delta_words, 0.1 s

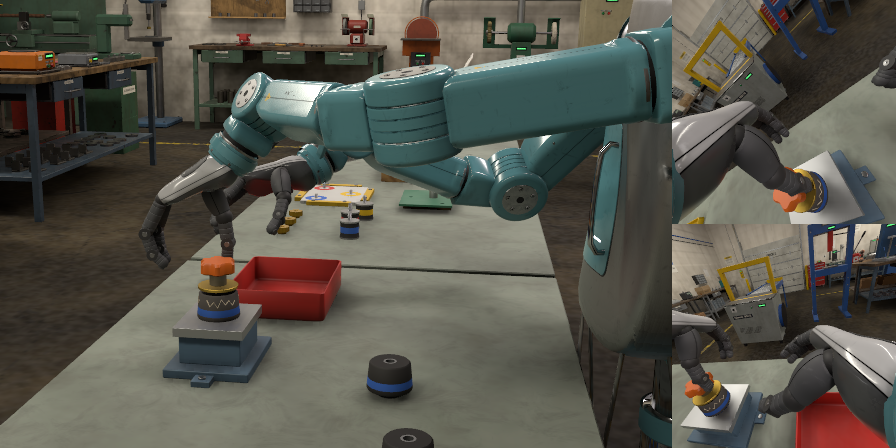R -128 311 1320, -27 61 -75, -94 0 34, 71, tips 15 4 124, 21 90 126, 4 90 125. L -188 323 1185, 1 100 0, 100 -1 0, 66, tips 16 1 124, 22 -81 125, 4 -81 126. Base. Camera 459, 0 23 97, 100 -1 0

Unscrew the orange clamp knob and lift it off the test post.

R left 1 near 1t500500500i500500500m500500500 L left 16 near 21 cw 4 close 13t501486501i500500500 B500500500
